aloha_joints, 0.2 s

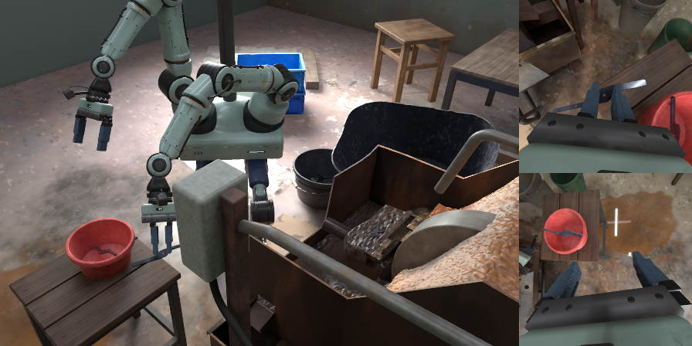R joints 60 -28 17 136 34 21 142, 228 -404 292, 44 -23 -87, -56 -82 -7, 94. L joints -56 68 -31 67 134 -30 81, 507 -175 124, 62 3 -78, 6 -100 1, 25. Torso joints 3. Camera 1415 55 1007, -82 3 -58, 4 100 0
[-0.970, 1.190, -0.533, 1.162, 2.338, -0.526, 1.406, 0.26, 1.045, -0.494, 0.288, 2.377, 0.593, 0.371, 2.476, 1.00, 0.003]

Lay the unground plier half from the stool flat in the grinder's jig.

[-0.988, 0.944, -0.592, 1.468, 2.245, -0.296, 1.316, 0.00, 1.041, -0.489, 0.288, 2.380, 0.596, 0.362, 2.473, 1.00, 0.006]
